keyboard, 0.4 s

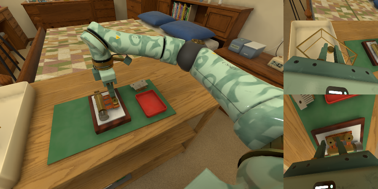R -131 336 357, 0 100 0, 42 0 -91, 35. L -523 234 157, -7 57 82, 100 0 8, 21. Base. Head -31 45. Camera 1227, 0 71 71, 100 0 0

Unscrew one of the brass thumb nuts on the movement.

R> q23 x25 L> x21
